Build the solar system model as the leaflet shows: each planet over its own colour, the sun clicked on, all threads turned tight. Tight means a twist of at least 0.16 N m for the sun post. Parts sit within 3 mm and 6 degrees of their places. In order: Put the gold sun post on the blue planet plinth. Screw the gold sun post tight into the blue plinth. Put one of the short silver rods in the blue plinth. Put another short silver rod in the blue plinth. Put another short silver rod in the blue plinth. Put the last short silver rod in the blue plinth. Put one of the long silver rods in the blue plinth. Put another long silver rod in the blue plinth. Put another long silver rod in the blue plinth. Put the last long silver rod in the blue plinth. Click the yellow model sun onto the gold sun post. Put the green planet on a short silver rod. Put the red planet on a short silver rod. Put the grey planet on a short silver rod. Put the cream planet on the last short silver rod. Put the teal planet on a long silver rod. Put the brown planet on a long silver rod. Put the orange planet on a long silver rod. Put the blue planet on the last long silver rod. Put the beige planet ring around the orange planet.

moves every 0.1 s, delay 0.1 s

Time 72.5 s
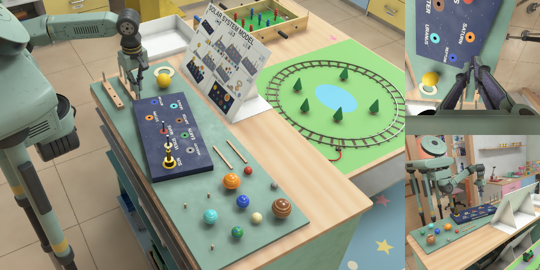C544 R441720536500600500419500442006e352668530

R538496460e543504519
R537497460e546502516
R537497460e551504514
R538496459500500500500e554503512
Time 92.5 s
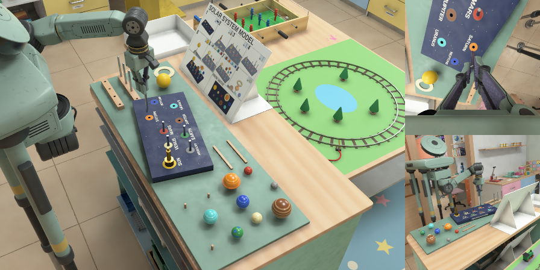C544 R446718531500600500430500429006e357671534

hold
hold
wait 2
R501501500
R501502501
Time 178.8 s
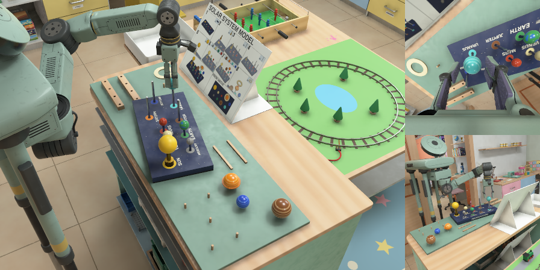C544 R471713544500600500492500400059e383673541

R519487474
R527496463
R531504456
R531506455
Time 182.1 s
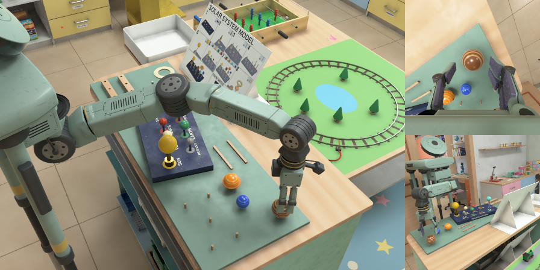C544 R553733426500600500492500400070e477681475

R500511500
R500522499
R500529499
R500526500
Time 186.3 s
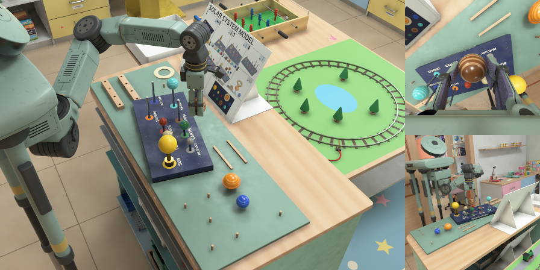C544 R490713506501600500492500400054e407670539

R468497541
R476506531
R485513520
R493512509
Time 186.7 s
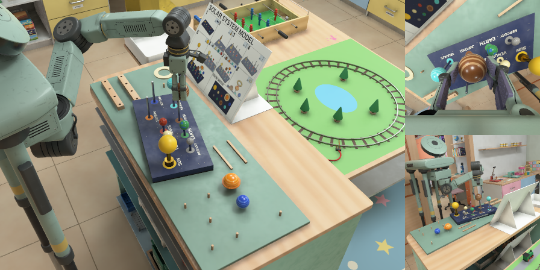C544 R476713523501600499492499400054e390675542

hold
hold
hold
hold
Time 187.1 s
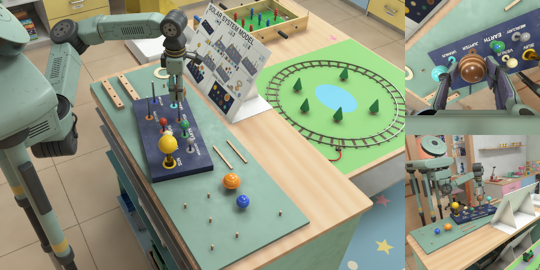C544 R475715525500600500492500400054e389675543

hold
R500501500
R500503500
R500505500
R500505500
R501504500
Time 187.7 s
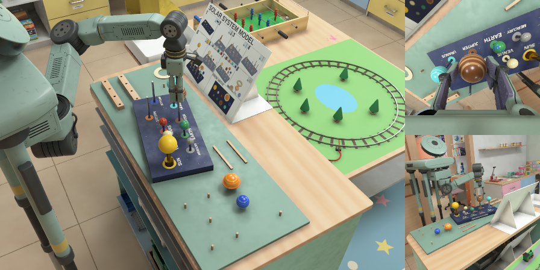C544 R475716525500600500492500400054e389676543

R501504500
R500504500
R500504500
R500504500
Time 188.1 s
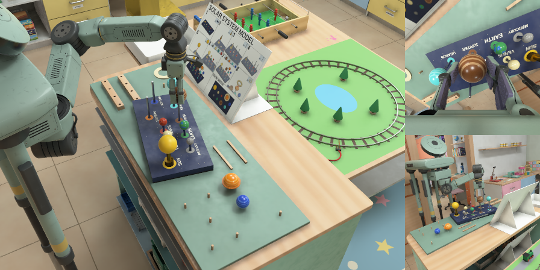C544 R475718525500600500492500400054e389677543

R500504500
hold
hold
R500501500500500500513
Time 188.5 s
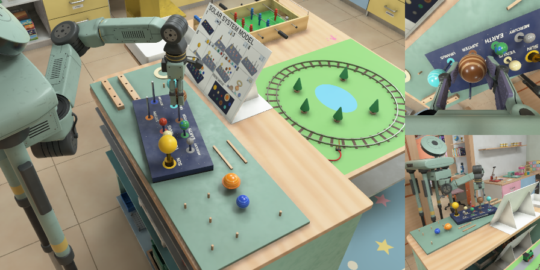C544 R476719525500600500492500400054e389677543

hold
hold
hold
hold
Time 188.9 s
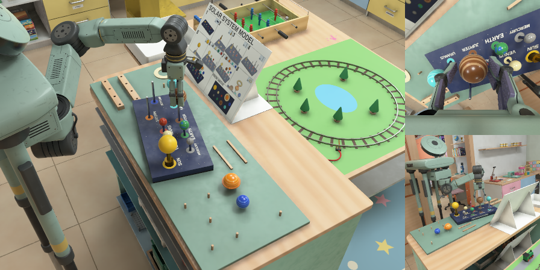C544 R476719525500600500492500400068e389677543

hold
hold
R500487500
R500474499500500500503
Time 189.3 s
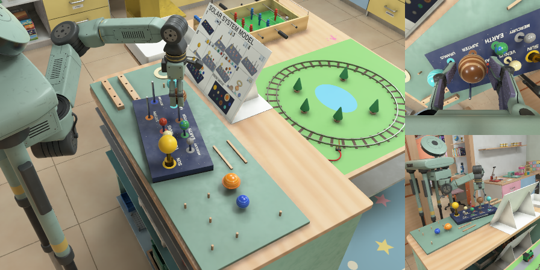C544 R476719525500600500492500400068e389677543

R503465495
R507467488500501500500
R514481476500503500500
R521497464500504500500
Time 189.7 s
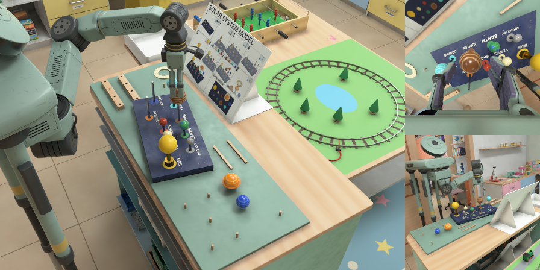C544 R477707522501600500492500400071e392671541

R526510457500505501500
R527516454500505500500
R526518455500505500500
R526518455499505500500e540505493
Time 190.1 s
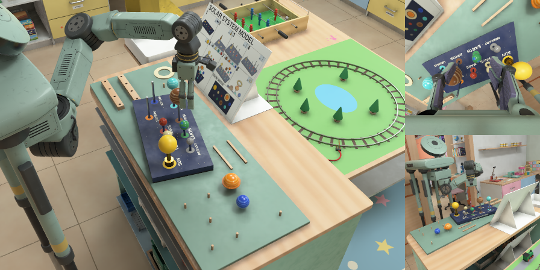C544 R487709506500600500485500401071e405668539

R527519454499505500500
R527519455500504499500
R527518455500504499500
R527518454500505499500
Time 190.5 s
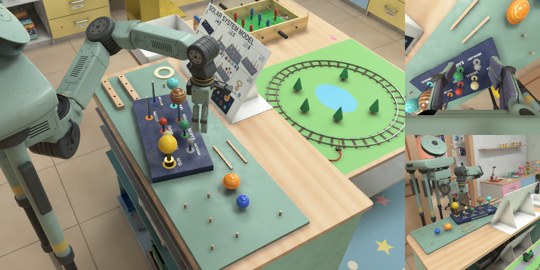C544 R499718485500600500478500402071e427670533

R527519454499505499500
R527519454500505499500
R527519456500504500500
R526521456500504500500
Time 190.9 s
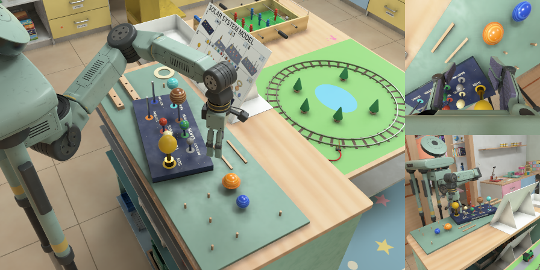C544 R509724468500600500472500404071e440671526

R520522467499504499500
R514521477499503499500
R507513490
hold
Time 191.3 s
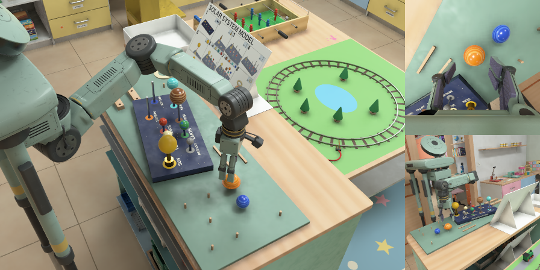C544 R518734453499600500467500406071e454675516

R500501500
hold
hold
R500510501
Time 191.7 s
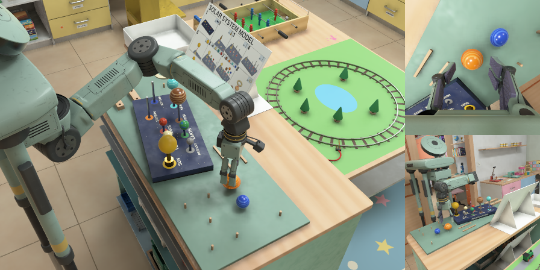C544 R518735452500600500467500406071e454676516

R501520501
R501527501
R500524500
R500515500
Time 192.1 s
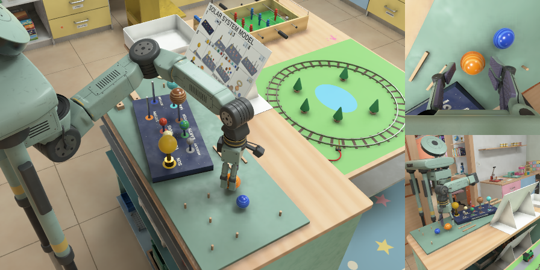C544 R518743453499600500467500406071e455680517

hold
R500500500
R500500500500500500460
R500500500500500500460
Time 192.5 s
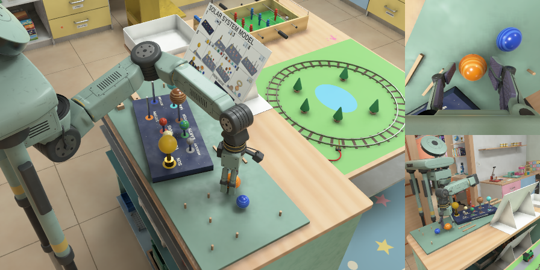C544 R518745453500600500467500406071e455680517

R500500500500500500460
R500500500500500500460
R500500500500500500460
R500500500500500500490
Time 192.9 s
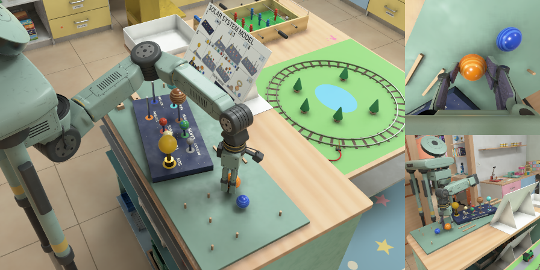C544 R518745453500600500467500406056e455680517

R500500500500500500490
R500500500500500500490
hold
hold
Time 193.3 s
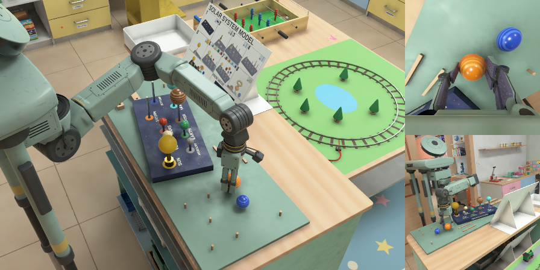C544 R518745453500600500467500406055e455680517

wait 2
R500488500
R498475502
R491465509
R483463518
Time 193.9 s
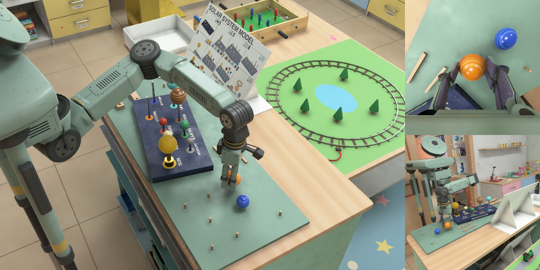C544 R518740453500600500467500406055e454678517

R475468528
R469475534e463492526
R465479538
R464481539
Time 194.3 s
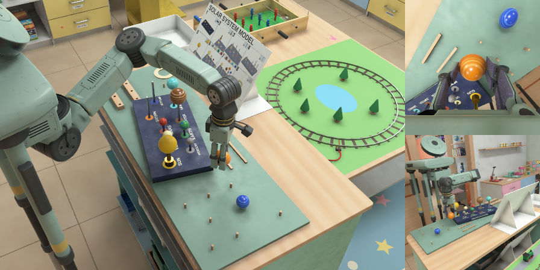C544 R507726465501600499467500406055e437672528

R464481539
R464482539
R465482539
R464481539
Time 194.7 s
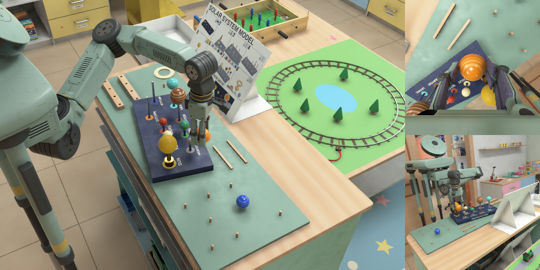C544 R492718481501600500467500406055e418670537

R465482538
R465482538
R464482539
R464481539
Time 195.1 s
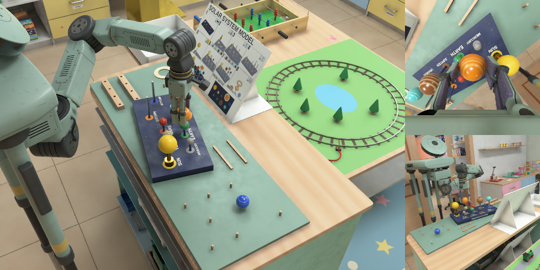C544 R477711497501600500467500406055e398671541

R464481540e452500501
R465482539e452493495
R464482539e453493493
R465484538501500500500e454490488
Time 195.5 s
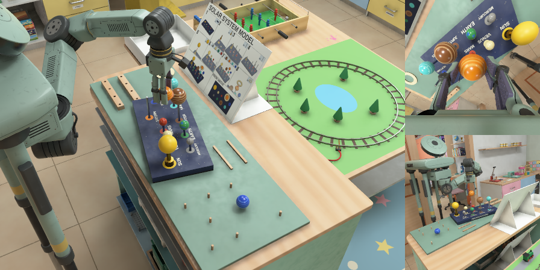C544 R464704511500600499467500406055e383671541

R469492535e460495489
R473503530e468507494
R482520521e476511497
R490533512e480505495
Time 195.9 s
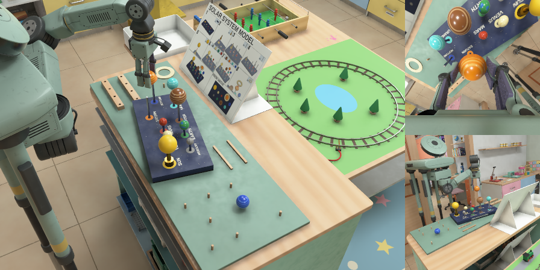C544 R451700526501600500467500406055e366670537

R496536504e488504497
R499530500e492507500
R500518500
hold
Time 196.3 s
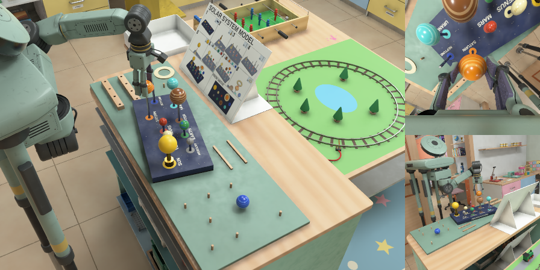C544 R448714529500600500467500406055e361673536

hold
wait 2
R500500500
R500502499
R500503499
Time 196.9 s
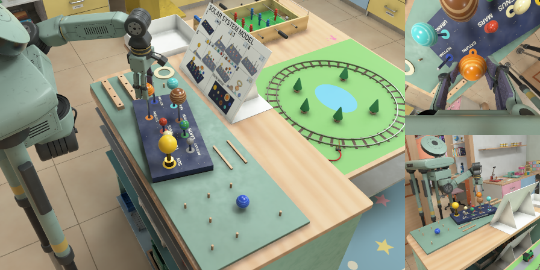C544 R448716529500600500467500406055e360674536

R500505500
R500505500
R500505500
R500505500
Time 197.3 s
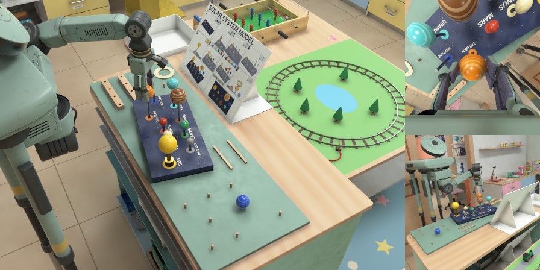C544 R448718528500600500467500406055e360674536

R500506500
R500505500
R500505500
R500504500
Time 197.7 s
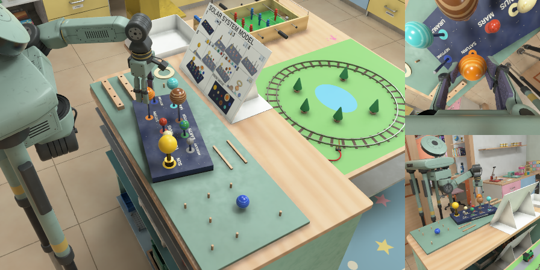C544 R448720528500600500467500406055e360675537

hold
hold
R500500500
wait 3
R500500500500500500513
hold
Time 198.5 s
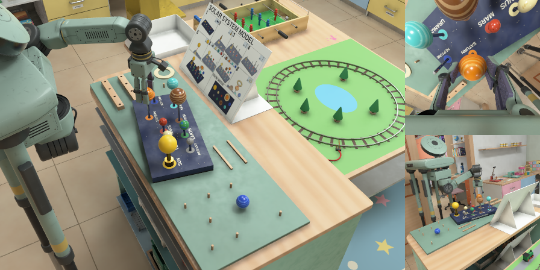C544 R448720528500600500467500406055e360676537

hold
hold
hold
hold
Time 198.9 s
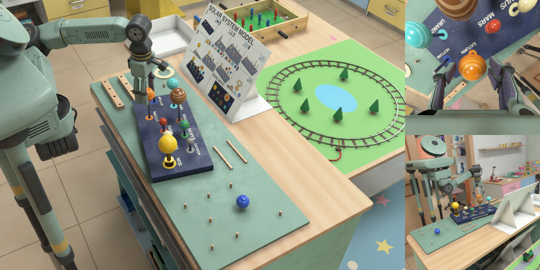C544 R448720528500600500467500406068e360676537

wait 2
R500488500
R500475499500501500484
R504465495
R509463489
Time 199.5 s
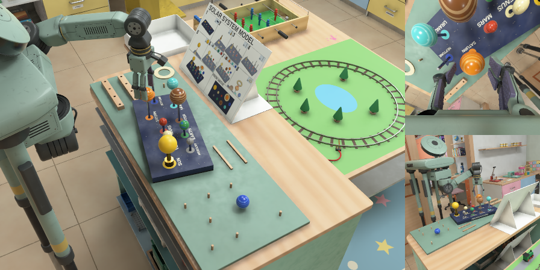C544 R448713528500600500466500406066e360674536

R519473478
R527489467
R532502460
R535508456e544493506
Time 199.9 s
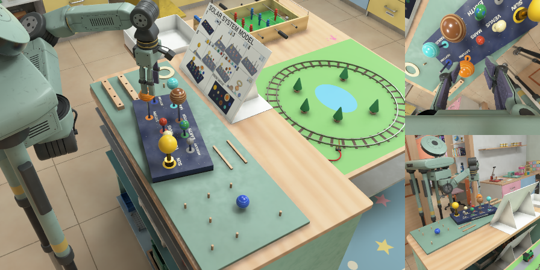C544 R457704518500600501466501406052e369665536

R535510456e549502509
R535511456e551503506
R535512456e555508505
R536512456e556506500
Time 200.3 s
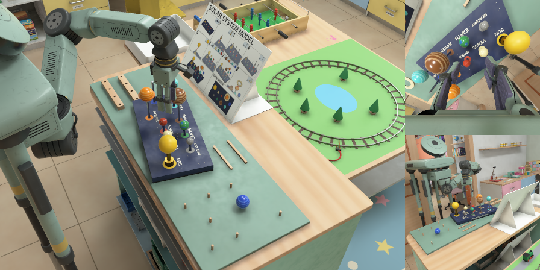C544 R471709500500600501466501406052e388664538

R536511457e554502494
R535510457e556508492
R536511455e557509489
R535511457e552504484
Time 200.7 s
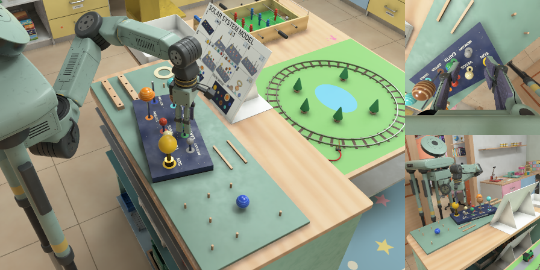C544 R488714479500600500466500406052e419667535

R535511457e550501479
R535510457499500499500e552512478
R536511457e551515475
R536512456e547510471
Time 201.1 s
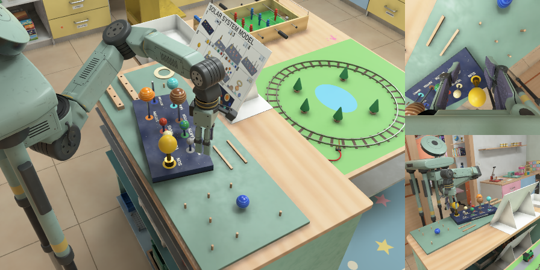C544 R501717463499600500466500406052e435668528

R535511457e542504467
R535511457
R534514459
R532518462
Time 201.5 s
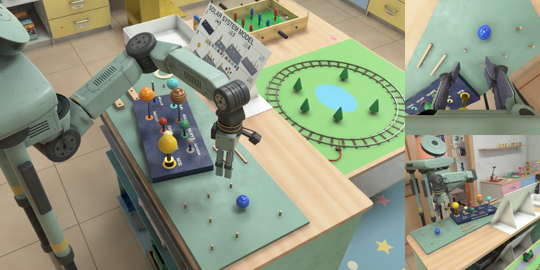C544 R515722445499600500466500406052e454671514

R525522470
R516525481
R508527491
R504525497
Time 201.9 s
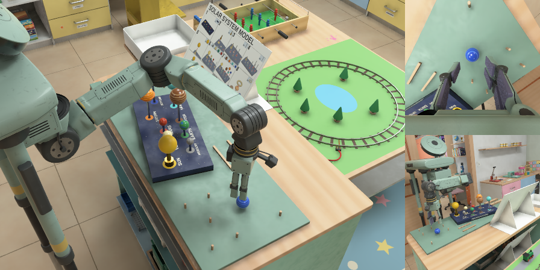C544 R524732434500600500466500406052e464675502

R502515500
hold
hold
R500500500
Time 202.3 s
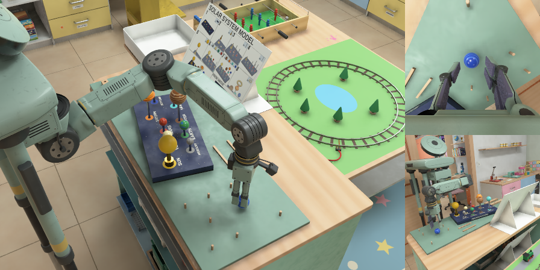C544 R525737433500600500466500406052e466679502

hold
hold
R501509501
R502518502
R501523502
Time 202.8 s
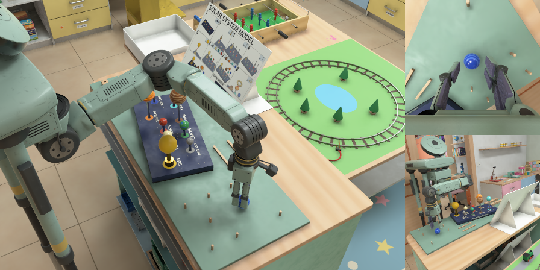C544 R525741434500600500466500406052e466680503

R500520500
R500513500
R500505500
hold
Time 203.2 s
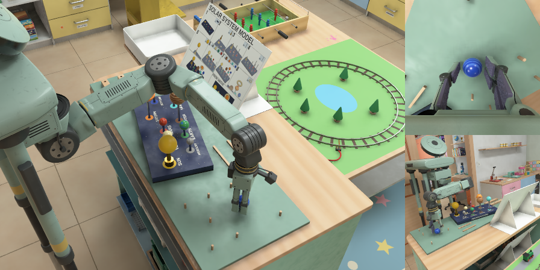C544 R525746434500600500466500406052e466683503

R500500500500500500460
R500500500500500500460
R500500500500500500460
R500500500500500500460
R500500500500500500461
